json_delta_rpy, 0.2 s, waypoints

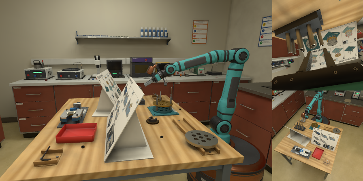R 704 129 1005, 83 18 -54, -17 98 7, 35. Base. Camera 587 1414 1262, 15 -96 -23, -99 -15 0

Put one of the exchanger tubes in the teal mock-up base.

{"arm": {"position": {"x": 9.6, "y": -8.8, "z": -0.3}, "rotation": {"roll": -4.2, "pitch": 1.9, "yaw": 0.9}}, "base": {"forward": -0.2, "left": -0.1, "turn_left": 0.0}}
